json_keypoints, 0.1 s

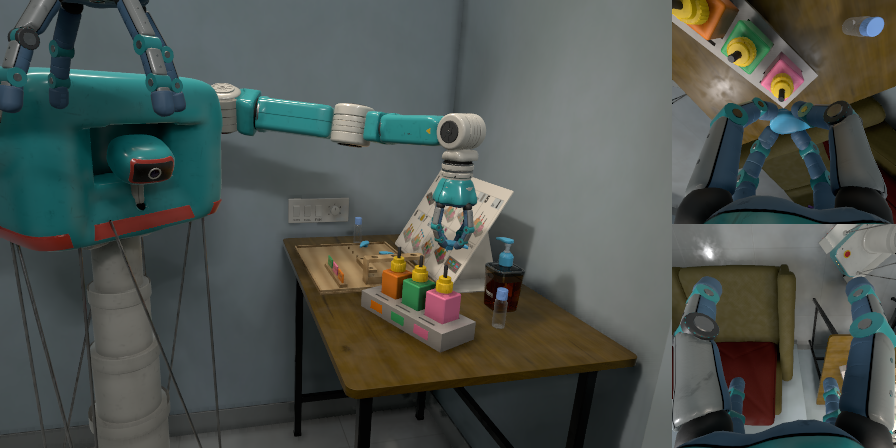R 513 -319 1216, 0 0 -100, 0 100 0, 126, tips 0 -73 123, 72 0 123, 0 72 123, -72 0 123. L 612 326 956, 0 0 -100, 43 90 0, 22, tips 0 19 123, 17 0 123, 0 -17 123, -19 0 123. Base. Camera 895 -562 1222, -51 82 -26, 84 53 3
{"right": {"points": [513.2, -319.1, 1335.5, 513.0, -392.2, 1215.5, 513.2, -246.1, 1215.6], "thumb": [0.0, -72.6, 123.2], "index": [72.4, 0.0, 123.3], "middle": [0.0, 72.4, 123.3], "ring": [-72.4, 0.0, 123.3]}, "left": {"points": [612.0, 326.7, 1076.4, 620.9, 345.3, 956.3, 602.9, 307.6, 956.4], "thumb": [0.0, 18.5, 123.0], "index": [16.6, 0.0, 122.6], "middle": [0.0, -16.7, 122.8], "ring": [-19.3, 0.0, 123.1]}, "base": [0.0, 0.0, 0.000]}

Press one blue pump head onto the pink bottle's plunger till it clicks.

{"right": {"points": [512.9, -319.2, 1335.5, 512.8, -392.2, 1215.5, 513.0, -246.1, 1215.5]}, "left": {"points": [611.1, 327.2, 1076.8, 616.7, 339.1, 956.7, 605.1, 314.8, 956.8], "thumb": [0.0, 6.6, 117.1], "index": [4.5, 2.0, 116.6], "middle": [-2.0, -3.5, 116.0], "ring": [-2.2, 2.0, 114.2]}, "base": [-0.2, 0.0, 0.000]}
